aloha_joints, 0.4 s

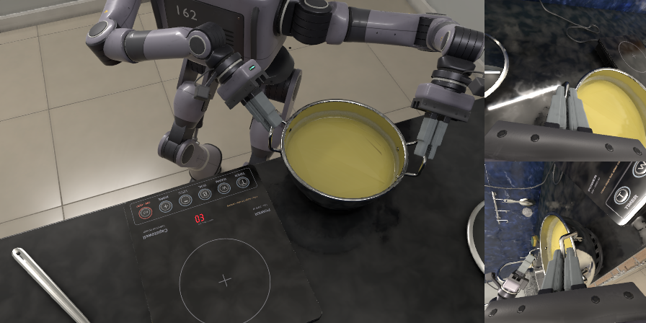R joints 88 -17 -67 78 -118 56 96, 389 293 167, 26 83 -50, 13 -54 -83, 7. L joints 104 117 -69 109 -82 74 11, 325 588 165, 76 5 -65, 23 -95 19, 7. Torso joints 282. Camera 936 485 868, -51 -24 -83, -43 90 0
[1.814, 2.045, -1.202, 1.906, -1.427, 1.294, 0.198, 0.07, 1.544, -0.293, -1.163, 1.363, -2.059, 0.982, 1.681, 0.07, 0.282]

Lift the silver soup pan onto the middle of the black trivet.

[1.808, 2.094, -1.263, 1.947, -1.425, 1.223, 0.187, 0.00, 1.495, -0.279, -1.198, 1.395, -2.100, 0.949, 1.701, 0.00, 0.283]
